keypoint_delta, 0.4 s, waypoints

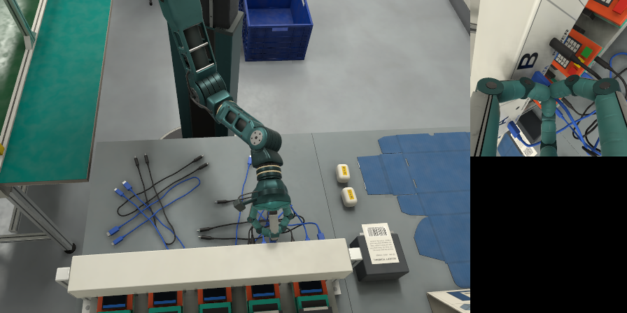R 132 913 327, 10 78 -62, -2 62 78, 1, tips 0 -7 133, 9 5 136, -9 5 137. Base. Camera 1086, 4 85 52, 100 -4 0

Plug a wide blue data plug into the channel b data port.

R506500504488503501487498494t500503498i488493492m511493492
